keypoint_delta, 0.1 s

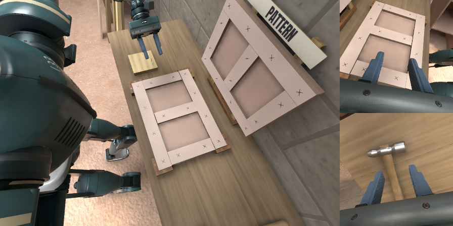R 151 533 -135, 1 100 1, -20 0 98, 46. L -41 463 472, 35 57 -74, -91 1 -42, 45. Base. Camera 646, 4 90 43, 100 -5 0

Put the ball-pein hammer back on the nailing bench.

R470467519498499500498499500 L500500500
